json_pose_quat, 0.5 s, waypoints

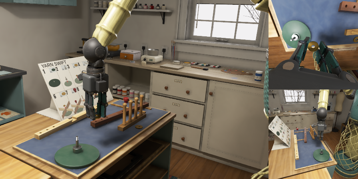R 747 19 160, -1 -1 -100, -61 -80 1, 33. Base. Camera 377 867 525, 25 -93 -28, -96 -27 4
{"arm": {"position": [0.747, 0.019, 0.160], "rotation": [0.005, 0.948, -0.320, -0.002], "gripper": 0.033}, "base": [0.000, 0.000, 0.000]}

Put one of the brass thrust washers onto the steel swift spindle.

{"arm": {"position": [0.785, 0.103, 0.123], "rotation": [-0.003, 0.947, -0.323, -0.001], "gripper": 0.025}, "base": [0.000, 0.000, -0.001]}
